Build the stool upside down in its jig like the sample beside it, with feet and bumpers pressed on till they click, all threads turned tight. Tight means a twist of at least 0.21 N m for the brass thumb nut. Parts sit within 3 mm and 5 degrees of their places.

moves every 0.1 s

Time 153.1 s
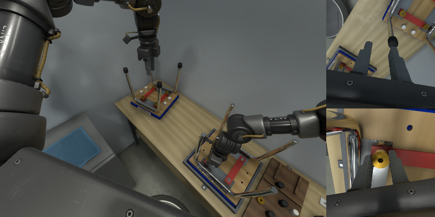C549 R554673309491600501546503589027e608566297 L482590383500600500534500594029e436508341

R500500500498525500494
R500500500495548501500e504508496
R500500500494559501500
R500500500494562502500
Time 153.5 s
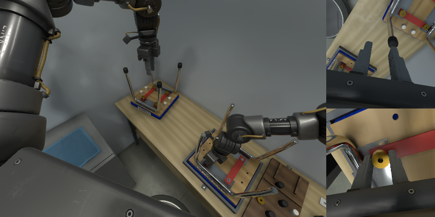C549 R555673309492600502586506551027e609569296 L482590383500600500534500594029e436508342

R500500500494563502500
R500500500494561502500e506512493
R500500500495562502500
R500500500495562502500e504510494
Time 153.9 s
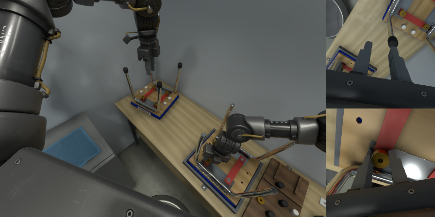C549 R555673309492600501593508465027e611574293 L482590383500600500534500594029e436508341

R499500500495562502500
R499500500495562502500
R499500500495562501500
R499501500494562501500e502511495
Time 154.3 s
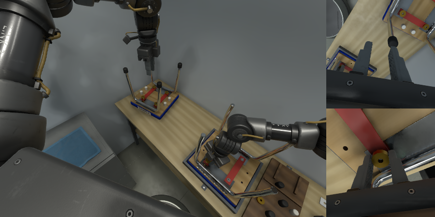C549 R554673309491600501530504405027e613579290 L482590383500600500534500594029e436508342

R499501500494562501500
R499501500495558501510
R499500500496537501509
R499500500498515501500
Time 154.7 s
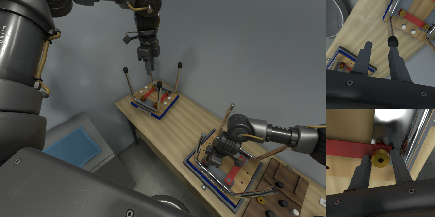C549 R554673309491600502456498410037e614583288 L482590383500600500534500594029e436508342

hold
R500500499500495500500
R500500499502474500500e498493504
R500500500504452499500
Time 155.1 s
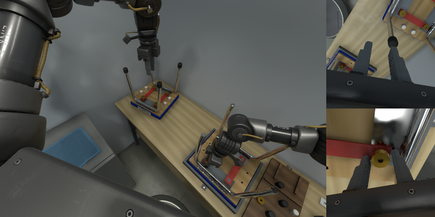C549 R554673309491600501467498405036e614582289 L482590383500600500534500594029e436508341

R500500500505441499500
R500500500505439499500
R500500500505439500500e498489505
R500499500506437500500
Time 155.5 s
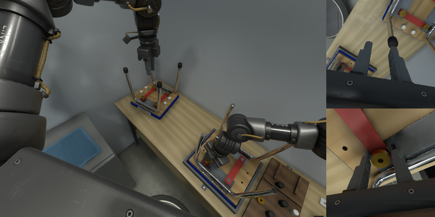C549 R554673309491600501551505414036e613578291 L482590383500600500534500594029e436508341

R500499500506438500500
R500500500506438499500e496486507
R500500500506438499500
R500500500505437499500
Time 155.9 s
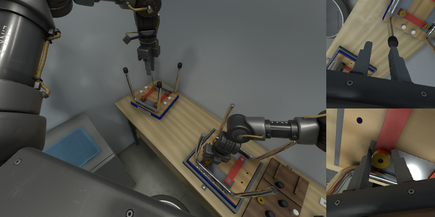C549 R554673309491600502599509487036e611572294 L482590383500600500534500594029e436508341

R500500499505439499500
R500499500506439500500e494488506
R500500500506438500500
R500499500505442499487
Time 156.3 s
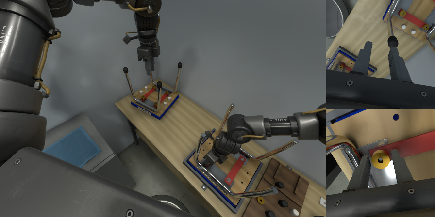C549 R554673309491600502572505570036e609567296 L482590383500600500534500594029e436508341

R500500499503463499500
hold
R500500500
hold
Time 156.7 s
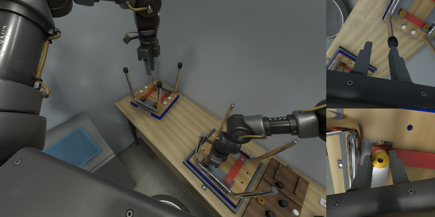C549 R555673309492600501546503589028e608566297 L482590383500600500534500594029e436508341

hold
R500500500499504501493
R500500500498525501504
R500500500496548501500e504508496
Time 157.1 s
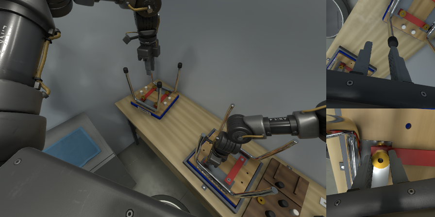C549 R555673309491600502558503582027e609567296 L482590383500600500534500594029e436508341

R500500500494559501500
R500500500493561502500
R500500500494562502500
R500500500495562502500e507510493
